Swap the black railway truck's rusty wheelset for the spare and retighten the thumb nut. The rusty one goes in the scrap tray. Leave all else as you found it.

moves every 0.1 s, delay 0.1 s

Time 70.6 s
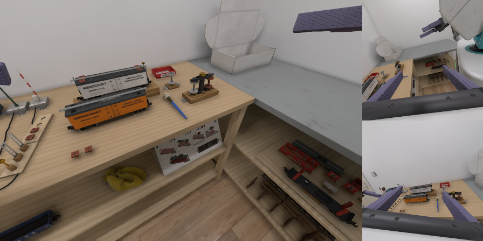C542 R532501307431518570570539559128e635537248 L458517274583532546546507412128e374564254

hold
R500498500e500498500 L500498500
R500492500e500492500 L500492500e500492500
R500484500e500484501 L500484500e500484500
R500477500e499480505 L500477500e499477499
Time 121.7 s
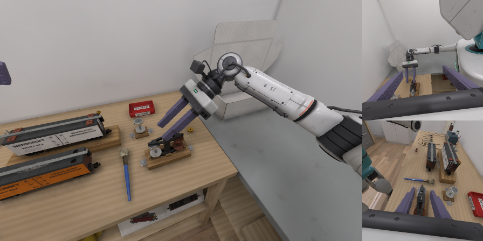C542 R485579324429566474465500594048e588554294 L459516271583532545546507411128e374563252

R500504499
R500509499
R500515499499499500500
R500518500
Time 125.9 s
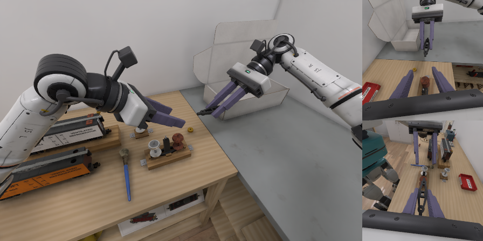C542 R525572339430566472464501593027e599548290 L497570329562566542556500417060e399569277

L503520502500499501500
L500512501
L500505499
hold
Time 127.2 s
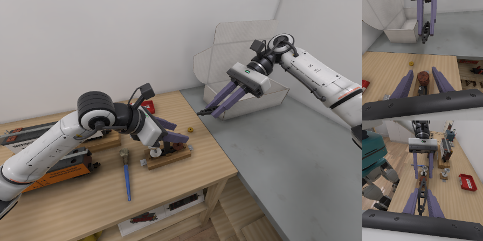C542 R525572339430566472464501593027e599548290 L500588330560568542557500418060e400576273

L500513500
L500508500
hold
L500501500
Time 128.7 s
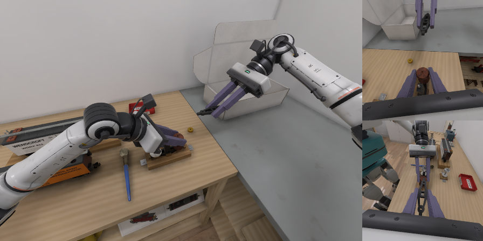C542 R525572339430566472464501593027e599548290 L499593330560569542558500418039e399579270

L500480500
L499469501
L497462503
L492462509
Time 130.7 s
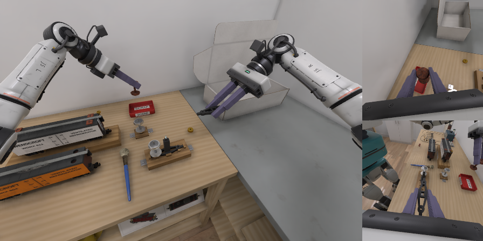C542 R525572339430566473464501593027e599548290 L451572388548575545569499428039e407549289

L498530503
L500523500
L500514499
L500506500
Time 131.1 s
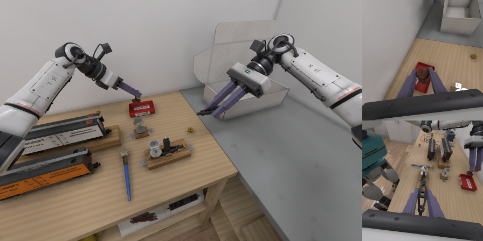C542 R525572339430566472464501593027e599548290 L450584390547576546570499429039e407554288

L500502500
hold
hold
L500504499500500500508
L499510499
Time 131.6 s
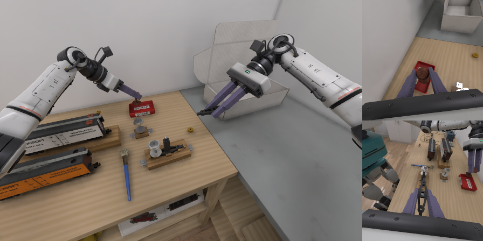C542 R525572339430566472464501593027e599548290 L450586390547576546570500429039e407555288

L499517499
L500521500
L501521501
L503517503
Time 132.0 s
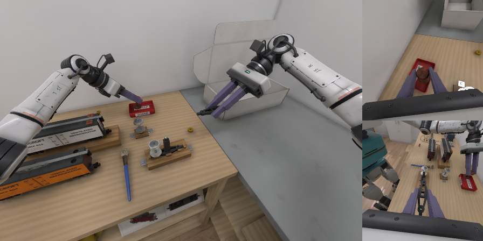C542 R525572339430566472464501593027e599548290 L449593390547576546570499429040e407558286

L506513506
L509509509
L511507511
L511509510500500501500
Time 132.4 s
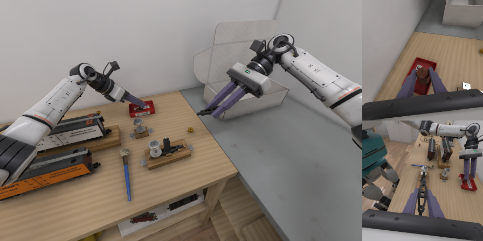C542 R525572339430566472464501593027e599548290 L452599392547575546570499429040e411559288

L510511510500500501508
L509509509
L506509506
L504505505
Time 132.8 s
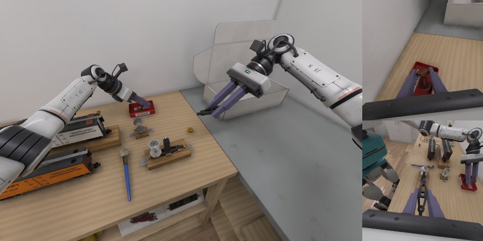C542 R525572339430566473464501593027e599548290 L457603397547576546570500428040e418557291

L502502503
hold
hold
hold
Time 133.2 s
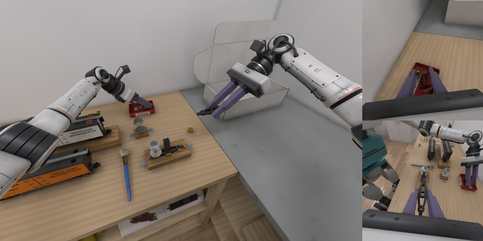C542 R525572339430566472464501593027e599548290 L458604398547576546570500428040e421556292

L500500500500500500510
L500500500500500500507
hold
hold
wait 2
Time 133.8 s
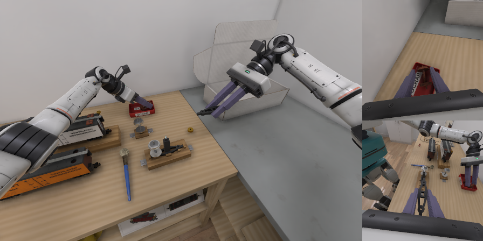C542 R525572339430566472464501593027e599548290 L458604398547576546570500428047e421556292

hold
hold
L500495500
L500490500
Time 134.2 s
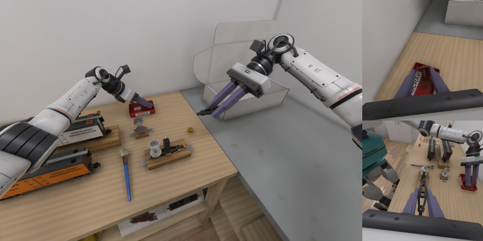C542 R525572339430566472464501593027e599548290 L458604398547576546570500429047e421556292

L500480500
L500471500
L500462499500499500500
L500457497
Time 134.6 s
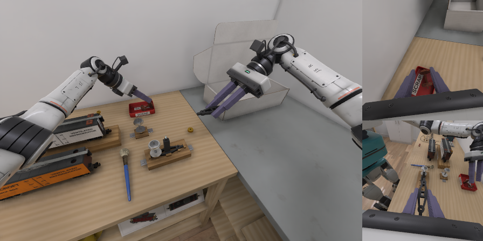C542 R525572339430566472464501593027e599548290 L458594398546576546570500429047e420553293

L500459493500496499500e489494498
L500465488501493499513
L499475482501489499500
L500482476501486499500
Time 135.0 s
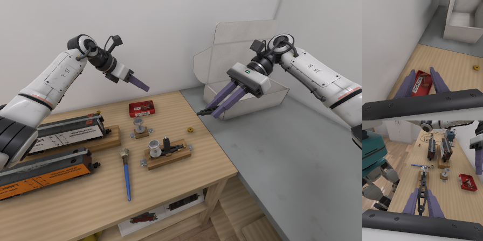C542 R524572339430566472464501593027e599548290 L457577394543575551576501435047e414550291

L501489471501484499500
L501493470502484498500
L501497470502483498500
L500499469501483499500
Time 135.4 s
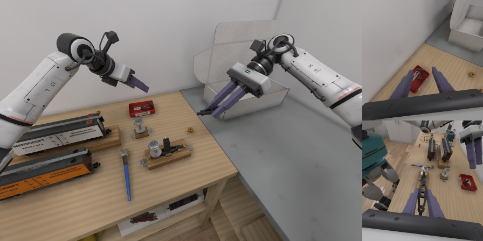C542 R525572339430566472464501593027e599548290 L457572382530572562590501456060e402557284

L500500469502483499500
L500500470502483499500
L500501470501483499500e500510496
L499502471501484499500
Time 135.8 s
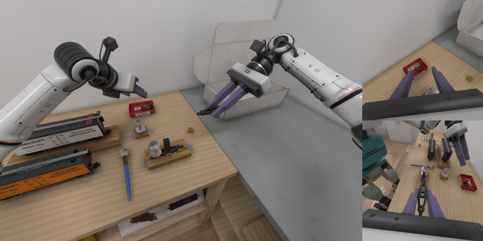C542 R525572339430566472464501593027e599548290 L457572368513570570598501481060e397561280

L500507475501486500500
L500513480501489500500
L500519487500493500500
L500521493500496500500
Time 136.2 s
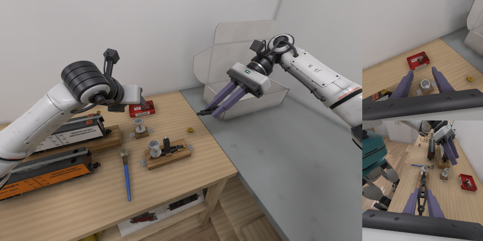C542 R525572339430566472464501593027e599548290 L457576358500568573600500500060e398565278

L500518497
L500512499
hold
L500502500
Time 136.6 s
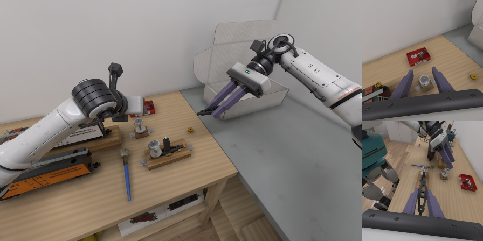C542 R525572339430566472464501593027e599548290 L457583356498568573600500503060e398569276

hold
hold
L500505500
L501511499
L501518499
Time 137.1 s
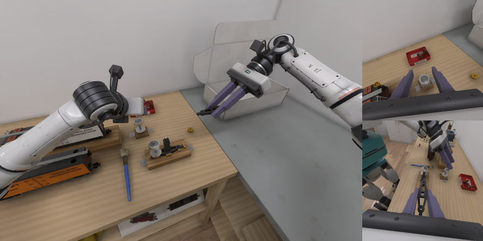C542 R525572339430566472464501593027e599548290 L457585356498568573600500503060e397570276

L501522499500501500500
L500522499
L500519500
L501514500
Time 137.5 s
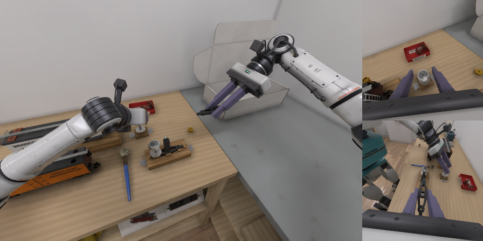C542 R525572339430566472464501593027e599548290 L457594356498568573600500502060e397573273

L500508500
L500504500
hold
hold
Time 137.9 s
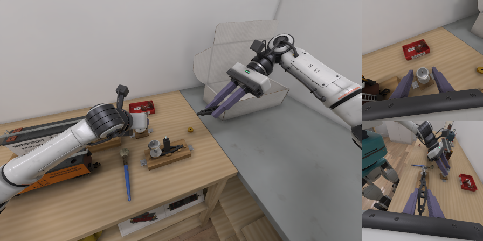C542 R525572339430566472464501593027e599548290 L457597356499568573600500502060e396575271

L500499500500500500460
L500499500500500500460
L500500500500500500460
hold
L500500500500500500460
L500500500500500500490
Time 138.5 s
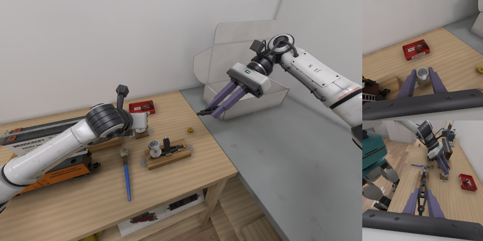C542 R525572339430566472464501593027e599548290 L457597356499568573600500502040e396575271

L500500500500500500490
L500500500500500500490
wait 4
L500498500
L500496500
L501489500
L502483499500501500500
L504476498500504500500
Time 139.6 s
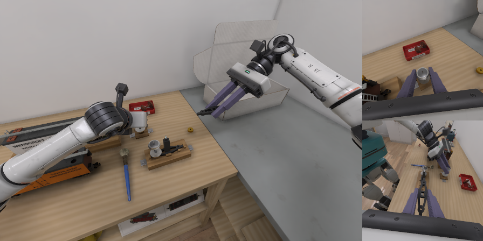C542 R525572339430566472464501593027e599548290 L457595356499568573600500502039e397574272

L508472496500507499500
L513472493500511500500
L517472491500515500500
L519474490500517500500
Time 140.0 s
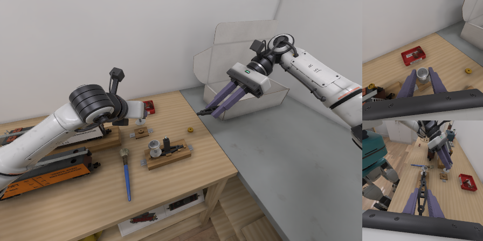C542 R525572339430566472464501593027e599548290 L461583354507568573600500491039e396570274

L519476490500517500500
L521478489500518500500
L523481487500518500500
L525485485500518499500
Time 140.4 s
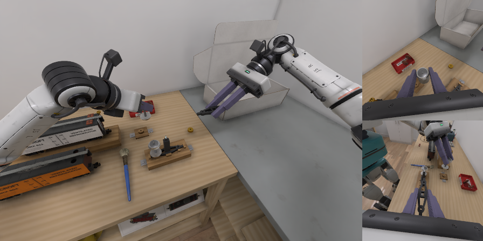C542 R525572339430566472464501593027e599548290 L469573349525569568594500465039e394565276

L528491482500518499500
L531496481500518500500
L533499480500517500500
L533501479500517500500
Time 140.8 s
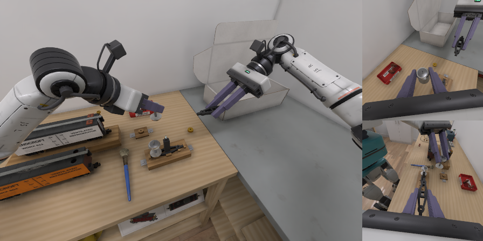C542 R525572339430566472464501593027e599548290 L482568342543568559581500441039e395563277

L531504479500517500500
L527511482500515499500
L521519486500512500500
L514528491500507500500
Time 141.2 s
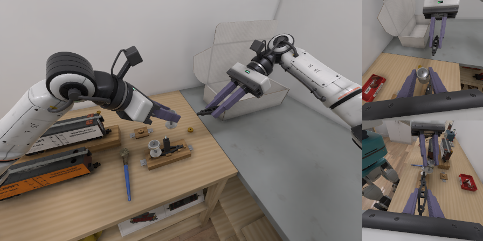C542 R525572339430566472464501593027e599548290 L495570333557568546563500423039e398565279

L508534495500504500500
L503533498
L500527500
L499518500
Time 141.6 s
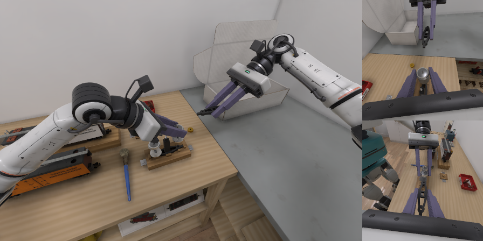C542 R524572339430566472464501593027e599548290 L499584330560568542557500418039e398572275

L499509500
L500503500
hold
hold
